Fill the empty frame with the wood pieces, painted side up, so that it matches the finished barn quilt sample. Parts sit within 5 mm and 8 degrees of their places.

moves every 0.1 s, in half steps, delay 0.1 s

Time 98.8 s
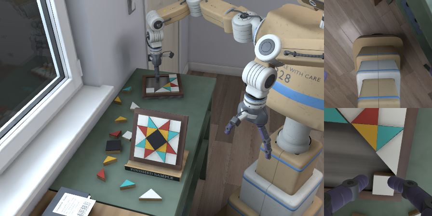C537 R488706577500600500500500400024t500480646i500520646e539613583 L561666417500600500434500575126t500575646i500426647e609582393

R415510400500586500500
R420514405500582500500
R423520407500580502500e418530391
R438520425502564502500e437524393
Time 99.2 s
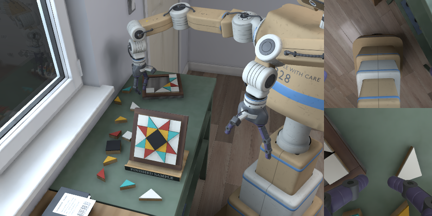C537 R469709556501600499440500420024t500480646i500520646e520621566 L561666417500600500434500575126t500575646i500426647e609582393

R458514452502540502500
R480506475500520502500
R496500490500508502500
hold
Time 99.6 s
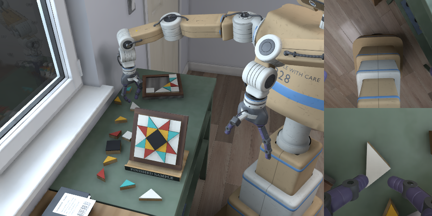C537 R460713547501600500421501439024t500480646i500520646e510625548 L561666417500600500434500575126t500575646i500426647e609582393

hold
hold
hold
hold
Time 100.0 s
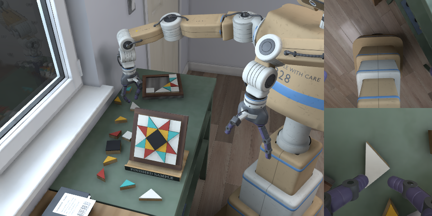C537 R460713547501600500421500439024t500480646i500520646e510625548 L561666417500600500434500575126t500575646i500426647e609582393

hold
R508496499
hold
hold
hold
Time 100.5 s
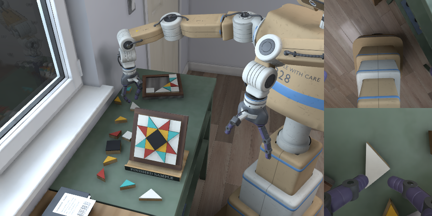C537 R460713547500600500421500439024t500480646i500520646e510625548 L561666417500600500434500575126t500575646i500426647e609582393

R506510499t500494500i500506500
R508524499500502502500
R508530499
R506532499500502500500
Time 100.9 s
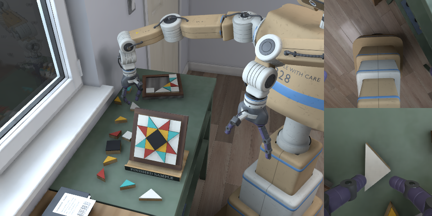C537 R460716546500600500420500439031t500476646i500523646e511626548 L561666417500600500434500575126t500575646i500426647e609582393

R506524499
R506510499
R506502499
hold
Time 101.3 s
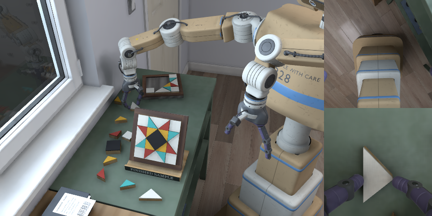C537 R460722546501600500420501440035t500474646i500526647e510630545 L561666417500600500434500575126t500575646i500426647e609582393

hold
Rt500506500i500495500
hold
Rt500503500
Rt500505498i500492498
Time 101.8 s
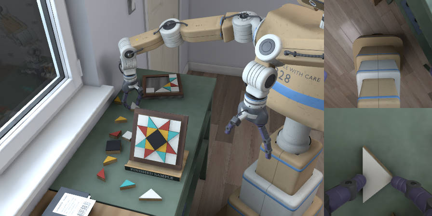C537 R460722547500600500420500440030t500478647i500524647e510630545 L561666417500600500434500575126t500575646i500426647e609582393

Rt500508498i500489497
Rt500508497i500488496
Rt500507498i500489497
R506496499t500508497i500487496
R506490499t500509497i500486495
R508470501500498500500t500510497i500485495
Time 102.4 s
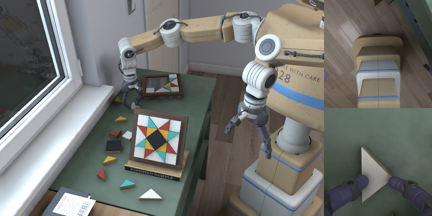C537 R460722546500600500420500440024t500480646i500520646e510630545 L561666417500600500434500575126t500575646i500426647e609582393

R511450506500494500500t500511496i500484494
R527436532498478500500t500512496i500483494
R547430566500462500500i500482493
R561448592500454500500
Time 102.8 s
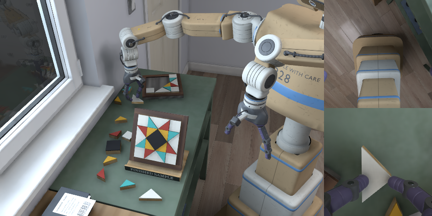C537 R463711552500600500428500431024t500480646i500520646e513624553 L561666417500600500434500575126t500575646i500426647e609582393

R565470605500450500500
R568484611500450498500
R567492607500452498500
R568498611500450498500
